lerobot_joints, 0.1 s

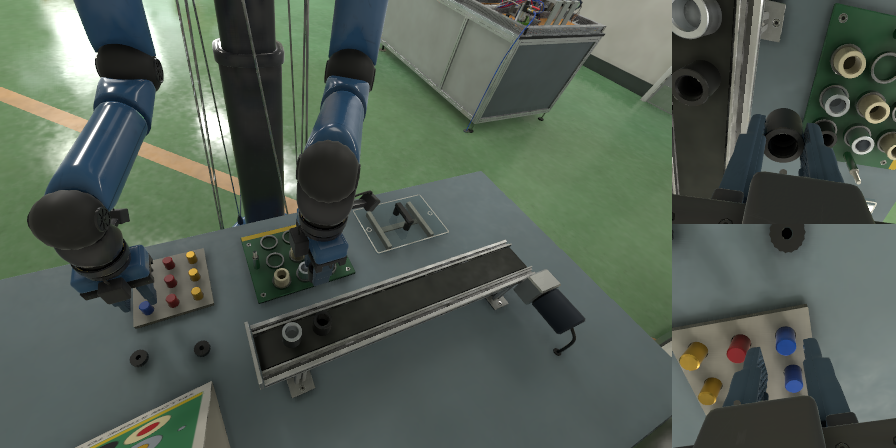R joints 8 1 88 0 -89 -16, 435 -266 65, 0 0 -100, 13 -99 0, 32. L joints -22 13 87 0 -101 -60, 486 49 149, 0 0 -100, -99 -13 0, 31. Torso joints 831. Base. Camera 754 -46 614, -59 26 -76, 26 96 12
{"right_j1.pos": 8.0, "right_j2.pos": 0.9, "right_j3.pos": 87.8, "right_j4.pos": -0.1, "right_j5.pos": -88.9, "right_j6.pos": -15.6, "right_grip.pos": 34, "left_j1.pos": -22.4, "left_j2.pos": 13.3, "left_j3.pos": 87.4, "left_j4.pos": -0.3, "left_j5.pos": -100.6, "left_j6.pos": -60.1, "left_grip.pos": 33, "t1.pos": 830.6, "forward.pos": 0.0, "left.pos": 0.0, "turn_left.pos": 0.0}

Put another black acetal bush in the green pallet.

{"right_j1.pos": 8.0, "right_j2.pos": 0.9, "right_j3.pos": 87.7, "right_j4.pos": -0.1, "right_j5.pos": -88.8, "right_j6.pos": -15.6, "right_grip.pos": 34, "left_j1.pos": -27.5, "left_j2.pos": 8.5, "left_j3.pos": 90.9, "left_j4.pos": -0.1, "left_j5.pos": -99.4, "left_j6.pos": -55.0, "left_grip.pos": 0, "t1.pos": 830.6, "forward.pos": -0.1, "left.pos": 0.0, "turn_left.pos": 0.0}
